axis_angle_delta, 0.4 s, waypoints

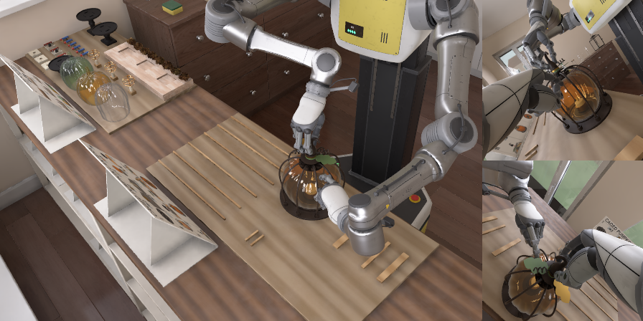R 560 72 1001, 0 0 -100, 100 3 0, 17, tips 16 33 134, 26 67 135, 6 65 134, -11 46 60. L 626 169 890, -28 -52 -81, 38 71 -59, 0, tips 27 -85 102, 31 -118 131, 5 -44 71, -11 -41 63. Base. Camera 1386 620 1903, -51 -51 -69, -63 77 -10

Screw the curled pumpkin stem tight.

right position: 0.1 0.1 0.0; rotation: -0.37 -0.01 -0.93 0.5; gripper: 0.4; thumb: 0.0 0.0 0.0; index: 0.0 0.0 0.0; ring: 0.0 -0.1 0.0
left position: 0.0 0.0 -0.6; rotation: 0.86 -0.51 0.07 1.4; thumb: 0.0 0.0 0.1; index: 0.0 1.4 0.4; middle: 0.0 0.0 -0.1; ring: 0.0 0.0 0.0
base: 0.0 0.0 0.0
